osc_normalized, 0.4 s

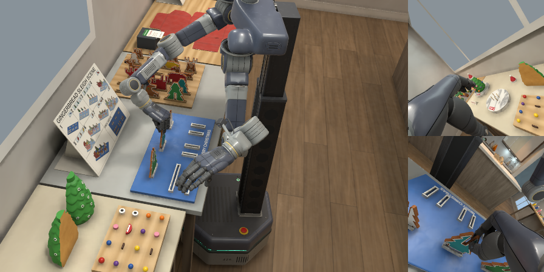R 352 166 917, -8 8 -99, -97 23 9, 0, tips 15 37 125, 16 55 127, 7 44 68, -10 41 61, -22 40 55. L 233 698 1169, 39 27 -88, -73 -49 -48, 96, tips 15 12 123, 21 -106 124, 4 -106 125, -13 -107 122, -28 -104 102. Base. Camera 283 1578 2128, -6 -75 -66, -100 2 6

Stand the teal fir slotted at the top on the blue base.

[0.000, -0.018, -0.046, -0.022, 0.001, 0.001, 1.00, 0.000, 0.000, 0.000, 0.000, 0.000, 0.000, 0.000, 0.000, 0.000, 0.000, 0.000, 0.000, 0.000, 0.000, 0.000, 0.000, 0.000, 0.000, 0.000, 0.000, 0.000, -1.00, 0.000, 0.000, 0.000, 0.000, 0.000, 0.000, 0.000, 0.000, 0.000, 0.000, 0.000, 0.000, 0.000, 0.000, 0.000, 0.000, 0.000, 0.000]
